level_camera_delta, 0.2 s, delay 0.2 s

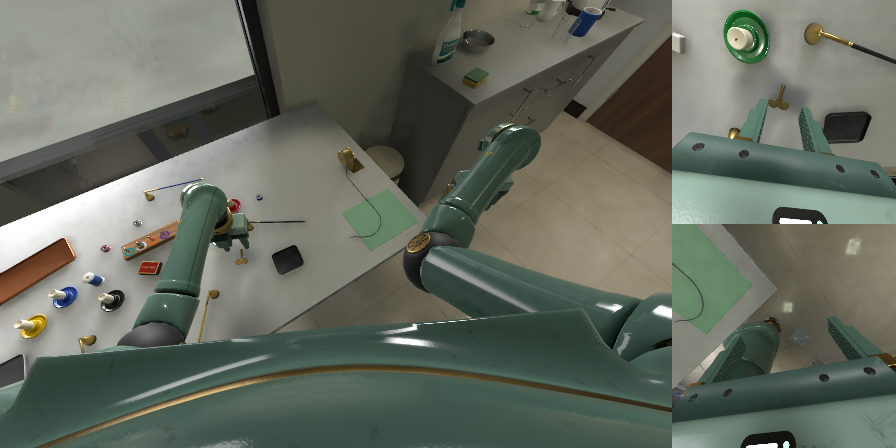R 329 567 371, 0 100 0, 100 0 8, 110. L -276 662 306, 0 100 -2, 99 0 17, 42. Base. Camera 728, 0 87 49, 100 0 0

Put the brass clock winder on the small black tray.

R500500500 L490530500501500500501 B500500500
